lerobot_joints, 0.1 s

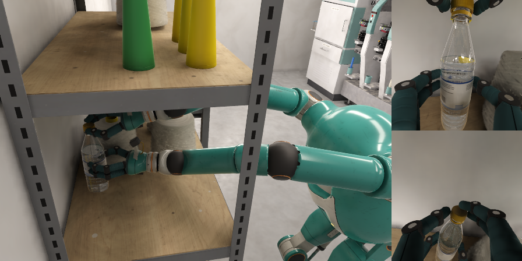R joints 138 24 -102 34 -123 46 -37, 864 -29 218, 97 -8 -24, -1 -96 29, 22, tips 0 -20 144, 12 12 143, -12 26 147. L joints 132 23 -124 49 10 -35 -137, 862 -34 99, 98 -21 0, -21 -98 2, 51, tips 0 34 145, 12 -34 146, -12 -34 147. Torso joints 374. Camera 745 740 615, -19 -85 -48, -98 20 3
{"right_j1.pos": 138.3, "right_j2.pos": 23.6, "right_j3.pos": -101.8, "right_j4.pos": 34.1, "right_j5.pos": -123.4, "right_j6.pos": 45.5, "right_j7.pos": -37.3, "right_grip.pos": 17, "right_thumb_x.pos": 0.0, "right_thumb_y.pos": -20.0, "right_thumb_z.pos": 144.0, "right_index_x.pos": 11.5, "right_index_y.pos": 11.9, "right_index_z.pos": 143.4, "right_middle_x.pos": -11.5, "right_middle_y.pos": 26.2, "right_middle_z.pos": 147.3, "left_j1.pos": 132.2, "left_j2.pos": 22.7, "left_j3.pos": -124.1, "left_j4.pos": 49.3, "left_j5.pos": 9.7, "left_j6.pos": -34.7, "left_j7.pos": -137.0, "left_grip.pos": 41, "left_thumb_x.pos": 0.0, "left_thumb_y.pos": 34.4, "left_thumb_z.pos": 144.9, "left_index_x.pos": 11.5, "left_index_y.pos": -33.9, "left_index_z.pos": 146.5, "left_middle_x.pos": -11.5, "left_middle_y.pos": -34.2, "left_middle_z.pos": 146.5, "t1.pos": 374.4}

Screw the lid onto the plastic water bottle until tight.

{"right_j1.pos": 138.3, "right_j2.pos": 29.3, "right_j3.pos": -101.0, "right_j4.pos": 41.3, "right_j5.pos": -123.5, "right_j6.pos": 40.5, "right_j7.pos": -38.6, "right_grip.pos": 30, "right_thumb_x.pos": 0.0, "right_thumb_y.pos": -28.1, "right_thumb_z.pos": 144.6, "right_index_x.pos": 11.5, "right_index_y.pos": 24.0, "right_index_z.pos": 145.0, "right_middle_x.pos": -11.5, "right_middle_y.pos": 31.8, "right_middle_z.pos": 146.5, "left_j1.pos": 132.1, "left_j2.pos": 22.5, "left_j3.pos": -124.2, "left_j4.pos": 49.0, "left_j5.pos": 9.9, "left_j6.pos": -34.5, "left_j7.pos": -137.1, "left_grip.pos": 29, "left_thumb_x.pos": 0.0, "left_thumb_y.pos": 17.5, "left_thumb_z.pos": 141.1, "left_index_x.pos": 11.5, "left_index_y.pos": -21.4, "left_index_z.pos": 144.3, "left_middle_x.pos": -11.5, "left_middle_y.pos": -21.4, "left_middle_z.pos": 144.3, "t1.pos": 374.3}
